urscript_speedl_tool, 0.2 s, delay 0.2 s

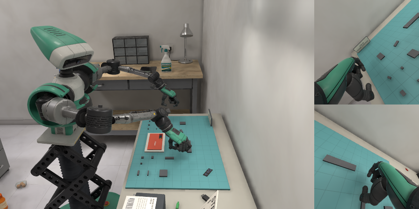R 81 710 1030, -1 100 1, 94 2 -35, 17, tips 17 24 106, 17 69 108, 6 44 74, -10 40 66, -21 39 60. L 57 668 1473, 0 100 0, -97 0 24, 25, tips 16 -19 106, 17 -74 107, 6 -44 74, -10 -41 66, -21 -39 59. Base. Camera 752, -2 40 92, 100 4 0

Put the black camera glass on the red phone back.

speedl(in_tool([-0.083, 0.195, 0.000, 0.02, 0.01, 0.38]), a=5) # right
rq_move(210) # right
set_thumb([0.000, 0.000, 0.000]) # right
set_index([0.000, 0.000, 0.000]) # right
set_middle([0.000, 0.000, 0.000]) # right
set_ring([0.000, 0.000, 0.000]) # right
set_little([0.000, 0.000, 0.000]) # right
speedl(in_tool([0.000, 0.000, 0.000, 0.00, 0.00, 0.00]), a=5) # left
rq_move(189) # left
set_thumb([0.000, 0.000, 0.000]) # left
set_index([0.000, 0.000, 0.000]) # left
set_middle([0.000, 0.000, 0.000]) # left
set_ring([0.000, 0.000, 0.000]) # left
set_little([0.000, 0.000, 0.000]) # left
set_base([0.000, 0.000, 0.00])
